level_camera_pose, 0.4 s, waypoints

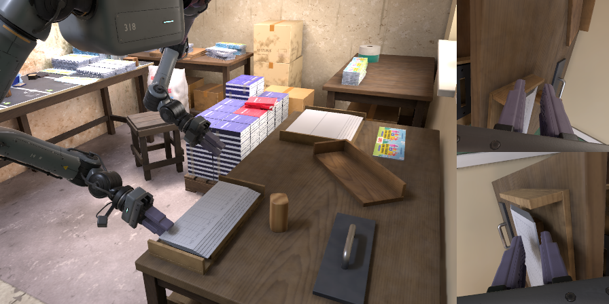R -175 573 755, 81 41 -43, -36 91 19, 22. L -45 512 1106, 76 51 -40, 46 -86 -23, 22. Base. Camera 619, -1 43 90, 100 3 0
R456643439581541457464591519022 L489628527576551460546414477022 B500500500

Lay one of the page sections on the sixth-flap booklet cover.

R456640439586525455478597512022
